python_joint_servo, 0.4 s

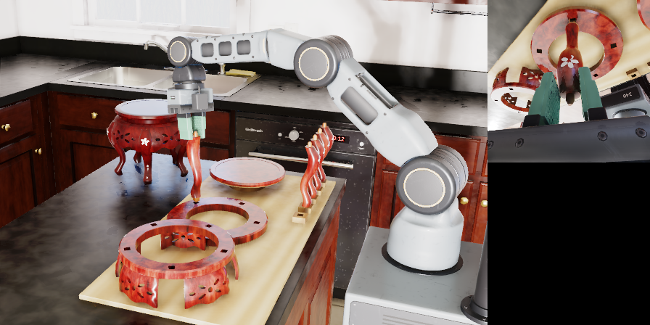R joints 12 44 55 8 90 -162, 603 -93 1112, -13 16 -98, -52 -85 -7, 25. Torso joints 548. Base. Camera 56 1137 1519, 30 -89 -33, -94 -33 2
arm.servo_j([0.214, 0.766, 0.962, 0.132, 1.579, -2.829])
arm.gripper.move(0.025)
torso.move(0.548)
base.move(0.000, 0.000, 0.000)

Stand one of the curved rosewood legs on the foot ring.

arm.servo_j([0.214, 0.773, 0.975, 0.131, 1.560, -2.830])
arm.gripper.move(0.000)
base.move(0.000, 0.000, 0.001)
